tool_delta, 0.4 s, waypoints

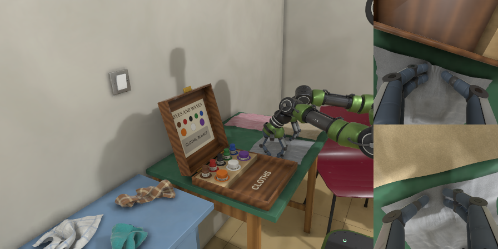R 465 561 1213, 1 100 -1, 63 -1 -77, 25, tips 0 -21 143, 12 21 145, -12 21 145. L 336 562 1040, 1 100 -2, -89 2 45, 24, tips 0 19 142, 12 -22 145, -12 -21 144. Base. Camera 1357, -3 34 94, 100 10 0

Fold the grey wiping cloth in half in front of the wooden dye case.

R500501500500500500512t500493503i500506502m500506502 L500500501500500500490t500496501i500506500m500506501 B500500500
